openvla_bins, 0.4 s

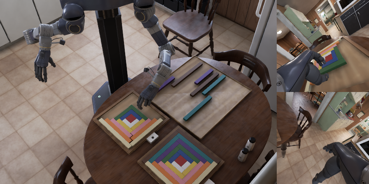R -499 -108 1657, 5 64 76, -28 74 -61, 96, tips 15 -12 123, 21 106 124, 4 106 125, -13 107 122, -28 104 102. L 27 77 1724, -19 80 57, 62 -36 70, 32, tips 15 -23 124, 24 -70 126, 6 -71 125, -10 -40 66, -22 -39 59. Base. Camera 1434, -5 -64 -76

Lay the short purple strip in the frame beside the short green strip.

128 128 128 128 128 128 255 128 128 128 128 128 128 128 128 128 128 128 128 128 128 128 188 95 150 140 93 85 85 128 128 128 128 128 128 128 128 128 128 128 128 128 128 129 128 128 128
